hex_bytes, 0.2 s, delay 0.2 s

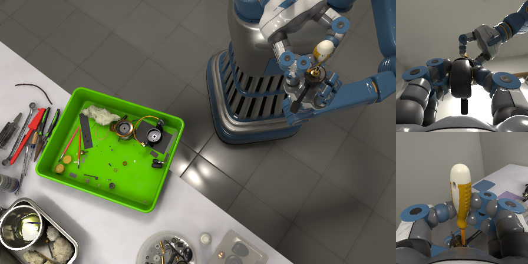R 191 435 270, 52 18 -84, -83 36 -43, 12, tips 0 -18 106, 15 17 109, -15 16 108. L 237 577 303, -15 -99 -8, -83 8 56, 22, tips 0 23 115, 15 -22 117, -15 -22 117. Camera 901, 0 95 31, 100 0 0

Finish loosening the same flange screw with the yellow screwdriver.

7FA7F27FF800800800FFF800800800800800800800800800800800800800800800EFC800800800800800800800800800
